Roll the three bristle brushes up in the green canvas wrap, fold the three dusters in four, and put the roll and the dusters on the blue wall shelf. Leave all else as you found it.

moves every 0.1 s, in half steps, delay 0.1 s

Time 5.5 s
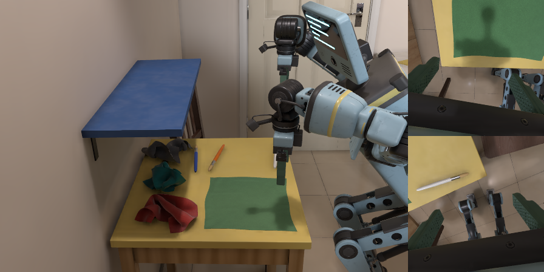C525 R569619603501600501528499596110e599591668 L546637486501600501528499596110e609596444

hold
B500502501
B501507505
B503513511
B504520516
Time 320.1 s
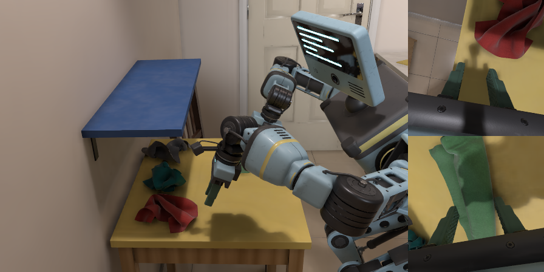C525 R538669582460591503591540493057e578617656 L495649475463593503507500600036e565615417

hold
R500502502500500500497
R500502502
R500504500500500500497
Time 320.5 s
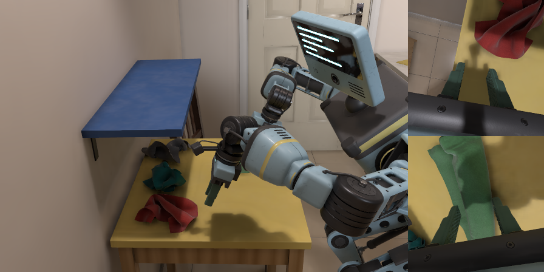C525 R538670582460591503591541493051e578617656 L495649475463593503507500600036e565615417

hold
R500502500500500500497
R500502500
R502502500500500500497
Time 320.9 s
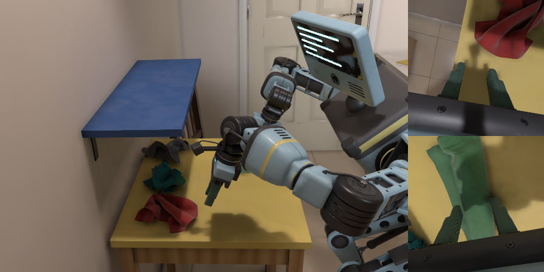C525 R538670582460591503591541493045e578617656 L495649475463593503507500600036e565615417

R502502500
R500502500500500502497
hold
R500500500500500500497
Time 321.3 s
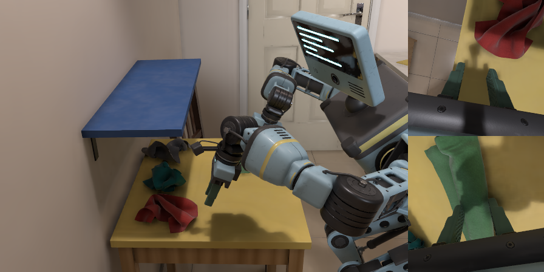C525 R539671582459591503591541493039e578618656 L495649475463593503507500600036e565615417

hold
R500498500500500500497
hold
R500500500500500500497
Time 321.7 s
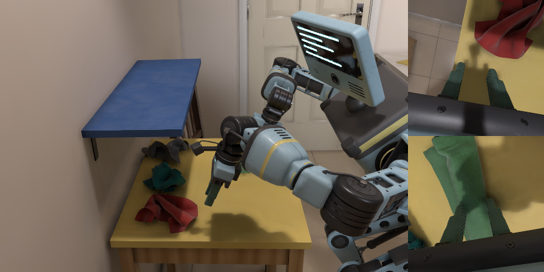C525 R539670582459591503591541493033e578618656 L495649475463593503507500600036e565615417

hold
R500500500500500500497
hold
R500500500500500500497
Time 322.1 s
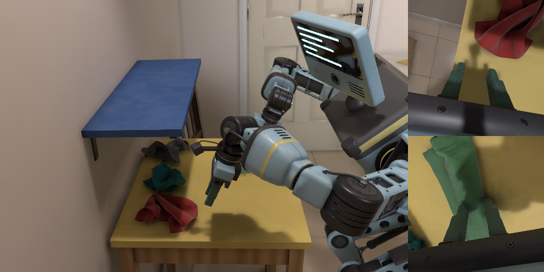C525 R539670582459591503591541493027e578618656 L495649475463593503507500600036e565615417

hold
R500500500500500500497
hold
R500500500500500500497
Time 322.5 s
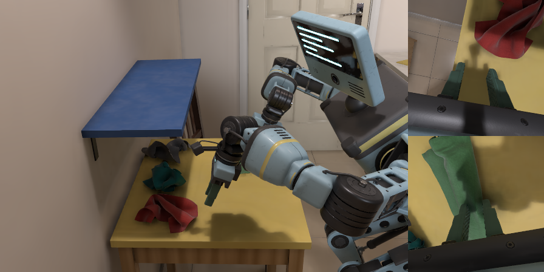C525 R539670582459591503591541493021e578618656 L495649475463593503507500600036e565615417

hold
R500500500500500500497
hold
R500500500500500500497
